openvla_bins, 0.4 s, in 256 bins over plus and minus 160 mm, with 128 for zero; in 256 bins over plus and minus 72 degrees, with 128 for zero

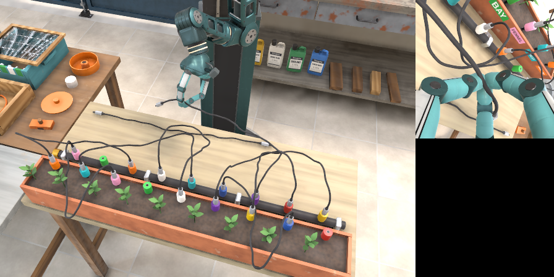R -76 -109 1076, -37 91 18, -92 -34 -18, 0, tips 0 -7 150, 6 3 150, -6 3 150. Base. Camera 982, 0 -63 -78

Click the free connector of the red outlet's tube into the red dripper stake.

141 151 174 151 125 129 0 128 128 128 128 128 128 129 127 128 128 128 128
